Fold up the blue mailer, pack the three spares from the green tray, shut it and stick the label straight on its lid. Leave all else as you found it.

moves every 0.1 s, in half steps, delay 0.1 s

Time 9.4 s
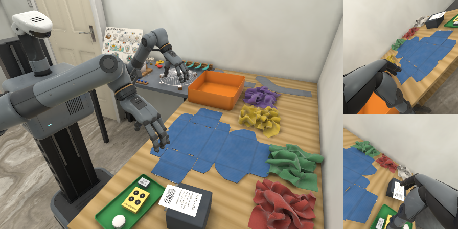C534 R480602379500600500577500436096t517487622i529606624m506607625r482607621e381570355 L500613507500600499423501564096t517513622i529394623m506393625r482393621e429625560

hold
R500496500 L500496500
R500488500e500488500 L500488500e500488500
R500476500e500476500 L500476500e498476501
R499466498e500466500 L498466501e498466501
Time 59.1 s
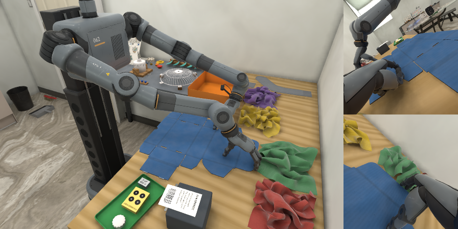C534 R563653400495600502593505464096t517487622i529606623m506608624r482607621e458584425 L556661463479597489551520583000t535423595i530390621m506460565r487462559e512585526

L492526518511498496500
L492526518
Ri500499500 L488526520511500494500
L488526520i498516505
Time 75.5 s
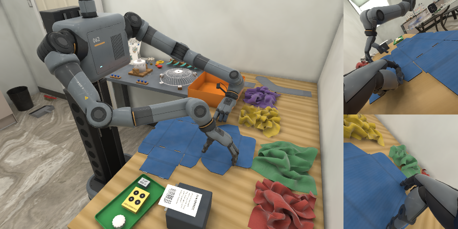C534 R545650403492600496595507471096t517487622i529606623m506606625r482607621e435602411 L553661467480597490548519586000t535423595i530390621m506460565r487462559e511590540

R540518469496500500500
R522516477 Li497526505
R510508492498500501500
R504504500
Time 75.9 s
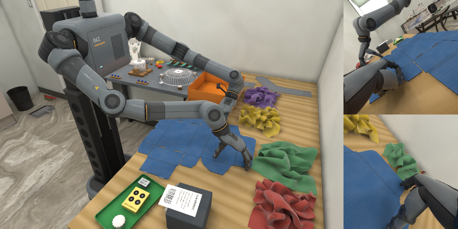C534 R554652397490599492595507471096t517487622i529606623m506607625r482607621e446595415 L553661467480597490548519586000t535423595i530390621m506460565r487462559e511590540

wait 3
Li498525505
hold
Li498524505
R503504501
R503506501
R503508501 Li498524504
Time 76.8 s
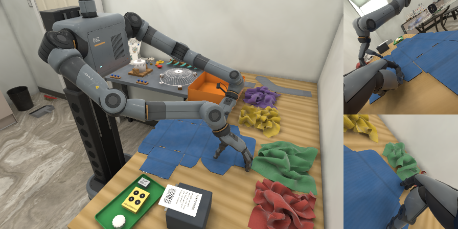C534 R554652397490599492595507471096t517487622i529606623m506607625r482607621e446594415 L552661466480597489548519586000t535423595i529391621m506460565r487462559e511590540

R504508500
R503510501
R504510498m500501500
R505508493 Li498524505
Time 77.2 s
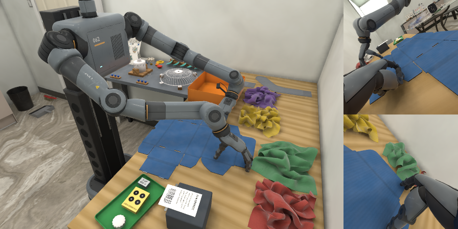C534 R554653397490599492595507471096t517487622i529606623m506606624r482607621e446594415 L552661466480597490548519586000t535423595i529390620m506460565r487462559e511590540

R507508487
R507508485m500502500
R510506485
R508506486m500499500
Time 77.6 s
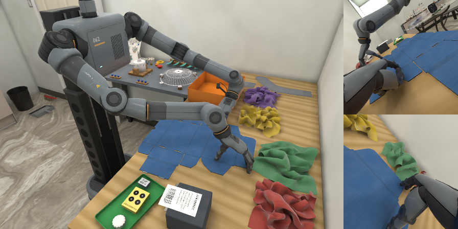C534 R555653396491599492596507472096t517487622i529606624m506607625r482607621e448593415 L552661467480597490548519586000t535423595i530390620m506460565r487462559e511590540

R508506486m500499500
R507506485
R509508484
R507508485
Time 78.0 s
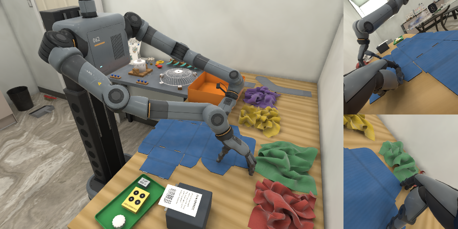C534 R556653393491599492596507472096t517487622i529606624m506607624r482607621e450591416 L552661467480597490548519586000t535423595i530390620m506460565r487462559e511590540

R507508485
R508504486 Li498524506
R508506486
R508506486
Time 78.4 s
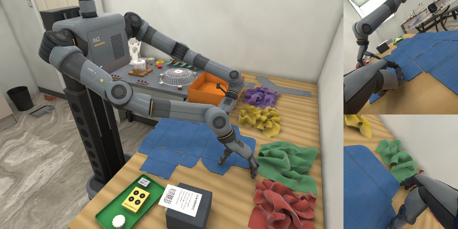C534 R557653390490599492596507471096t517487622i529607623m506607624r482607621e453588418 L553661467480597490548519586000t535423595i530390620m506460565r487462559e511590540

R506506490
R503506494
hold
hold
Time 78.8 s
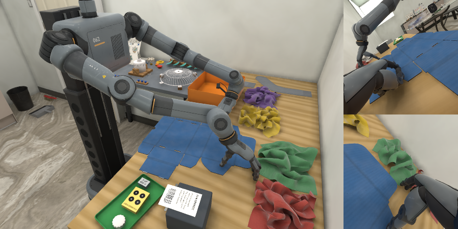C534 R558654388490599492596507471096t517487622i529607623m506607624r482607621e455585420 L553661467480597490548519586000t535423595i530390621m506460565r487462559e511590540

hold
Li498524505
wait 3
Ri500499500
hold
hold
Ri500498501
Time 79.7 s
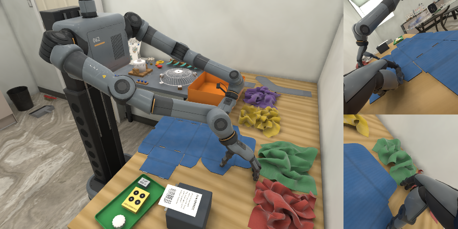C534 R558654388491599492596507471096t517487622i529607623m506607624r482607621e455585420 L553661467480597490548519586000t535423595i530390621m506460565r487462559e511590540

Rm500501500 Li498523504
hold
Ri500498501
hold
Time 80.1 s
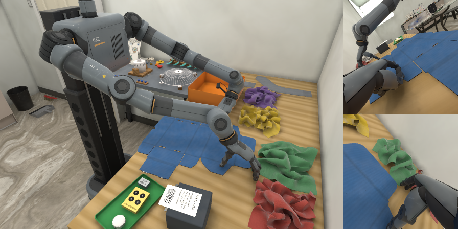C534 R558654388491599492596507471096t517487622i529606623m506607624r482607621e455585420 L552661467480597490548519586000t535423595i530390620m506460565r487462559e511590540

Li498524505
Ri500498501
hold
hold
hold
hold
hold
hold
Li497525506
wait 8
Ri500499500
hold
hold
hold
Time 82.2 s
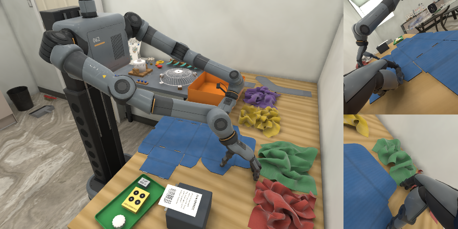C534 R558653388491599492596507471096t517487622i529604624m506607624r482607621e455585420 L553661467480597490548519586000t535423595i530390621m506460565r487462559e511590540

Ri500502499
hold
Ri500503499
Li498524505
Ri500503499
Ri500503499
hold
R499488503
R496458505
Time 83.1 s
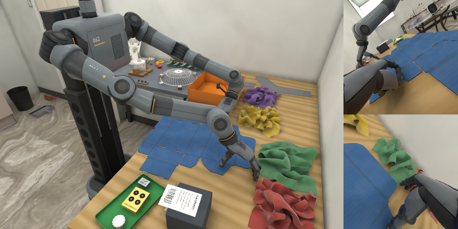C534 R558653388490599492596507471096t517487622i529607623m506607624r482607621e455585420 L553661467480597490548519586000t535423595i530390621m506460565r487462559e511590540

R496454502i500499500
R498476501e487500475
Re493492479 L499528514
R497498506500500500500t500511502i499491502m500495500r500495500
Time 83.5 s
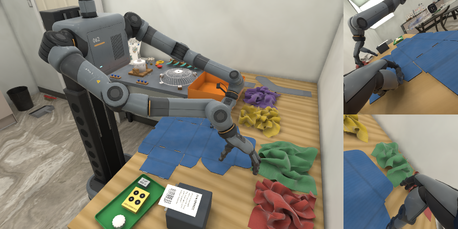C534 R557646388490599492595507471096t517487622i529606623m506607624r482607621e450588413 L552661467480597490548519586000t535423595i529390621m506460565r487462559e511590540

R476484522501498493500t500517502i499486502m500490500r501489500
R449478537500496488500t500518501i498484501m500488500r501488500 Li498524504
R427482549499494485500t500513500i499488500m500488500r501488500
R417492561499494482500t500511500i499489500m500488500r501488500
